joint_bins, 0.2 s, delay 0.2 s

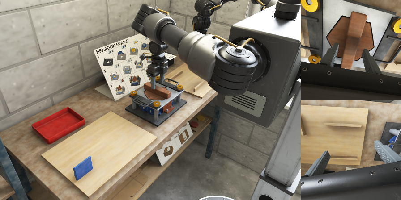R joints 108 40 -124 105 -65 8 132, 511 -319 199, 0 0 -100, -36 93 0, 110. L joints 97 -10 -121 70 -61 17 -4, 547 -22 145, 0 0 -100, 5 -100 0, 58. Torso joints 856. Camera -144 808 786, 55 -62 -57, -74 -67 1

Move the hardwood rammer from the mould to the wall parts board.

128 128 128 128 128 128 128 255 124 126 126 123 130 127 126 135 128
